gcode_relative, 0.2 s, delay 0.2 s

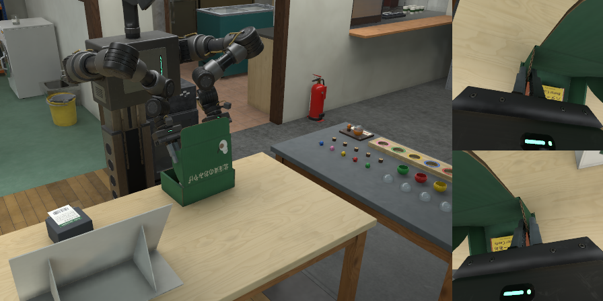R 500 -95 187, 58 0 -82, -1 -100 -1, 9. L 508 128 188, 58 -3 -82, -4 -100 1, 9. Base. Camera 1706 -846 916, -69 57 -44, 63 77 0

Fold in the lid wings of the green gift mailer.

T1 G91 G1 X-4.0 Y-7.9 Z0.0 A0.1 B-0.1 C3.7 S38.0
T2 G91 G1 X-3.1 Y8.4 Z0.0 A0.2 B0.0 C-4.3 S38.3
